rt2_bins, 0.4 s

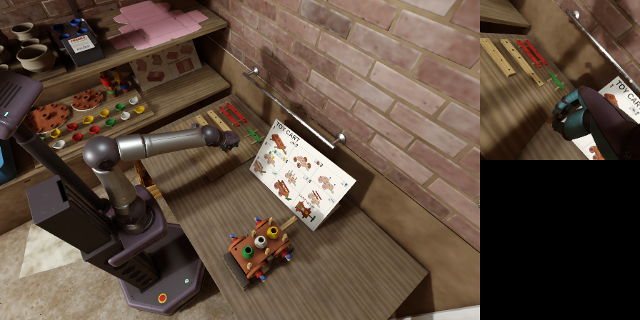R 537 8 967, 2 0 -100, 95 32 2, 5, tips 15 35 124, 24 55 125, 6 54 125, -10 42 56, -22 42 51. Base. Camera 169 -610 1865, 34 48 -81, 81 -58 -1

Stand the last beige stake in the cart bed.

0 98 58 139 128 128 122 255 128 128 128 128 128 128 128 128 128 128 128 128 128 128 128 128 128 128
